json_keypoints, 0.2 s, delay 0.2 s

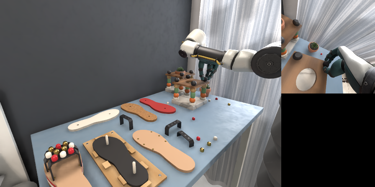R 468 -407 150, 0 0 -100, -33 -95 0, 18, tips 15 30 124, 24 63 125, 6 62 125, -10 43 56, -22 42 51. Base. Camera 141 373 346, 69 -64 -33, -69 -72 -4
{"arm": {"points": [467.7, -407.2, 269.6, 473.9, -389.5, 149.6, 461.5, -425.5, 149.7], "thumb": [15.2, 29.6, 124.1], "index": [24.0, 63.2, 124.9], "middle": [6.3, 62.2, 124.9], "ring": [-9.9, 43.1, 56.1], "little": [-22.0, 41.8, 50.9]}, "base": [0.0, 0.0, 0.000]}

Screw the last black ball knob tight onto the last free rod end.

{"arm": {"points": [468.5, -409.6, 269.3, 470.8, -388.4, 149.4, 464.9, -429.4, 149.2], "thumb": [15.2, 27.2, 124.2], "index": [23.9, 66.3, 125.0], "middle": [6.3, 65.4, 125.0], "ring": [-10.0, 43.4, 56.0], "little": [-21.6, 41.8, 50.9]}, "base": [0.0, -0.2, 0.000]}
